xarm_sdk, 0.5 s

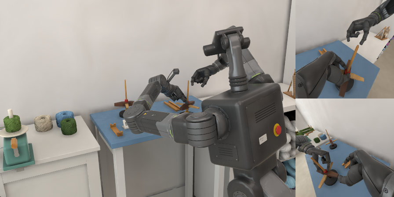R 532 -331 156, -15 72 -67, 98 19 -1, 28, tips 15 17 125, 15 77 125, 6 43 74, -10 40 66, -21 39 60. L 513 -211 96, -49 -48 -73, -70 71 0, 8, tips 15 -28 124, 16 -59 125, 6 -44 67, -10 -42 59, -21 -40 54. Base. Camera -493 957 638, 71 -63 -32, -67 -74 -4
right.set_servo_cartesian([531.8, -330.8, 155.8, -178.8, -47.7, 100.3])
right.set_gripper_position(249)
right.move_thumb(14.6, 17.1, 124.5)
right.move_index(14.9, 77.1, 125.5)
right.move_middle(6.2, 43.4, 74.3)
right.move_ring(-10.4, 39.9, 66.0)
right.move_little(-21.4, 38.8, 59.7)
left.set_servo_cartesian([513.3, -210.5, 95.6, 179.7, -43.1, -135.3])
left.set_gripper_position(73)
left.move_thumb(15.3, -27.9, 124.5)
left.move_index(15.8, -58.5, 125.5)
left.move_middle(6.2, -43.7, 67.1)
left.move_ring(-9.6, -41.6, 59.5)
left.move_little(-21.1, -40.1, 54.0)
base.move(0.0, 0.0, 0.0)

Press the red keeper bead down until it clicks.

right.set_servo_cartesian([531.8, -330.9, 155.8, -178.8, -47.6, 100.3])
right.move_thumb(14.7, 16.5, 124.5)
right.move_index(14.8, 77.2, 125.5)
right.move_middle(6.2, 43.5, 73.8)
right.move_ring(-10.4, 39.8, 66.0)
right.move_little(-21.1, 38.9, 59.7)
left.set_servo_cartesian([512.9, -211.0, 109.7, 180.2, -42.6, -135.6])
left.set_gripper_position(107)
left.move_thumb(14.9, -27.2, 124.4)
left.move_index(14.9, -65.3, 125.3)
left.move_middle(6.3, -43.3, 71.5)
left.move_ring(-9.6, -41.6, 61.5)
left.move_little(-21.1, -40.1, 56.0)
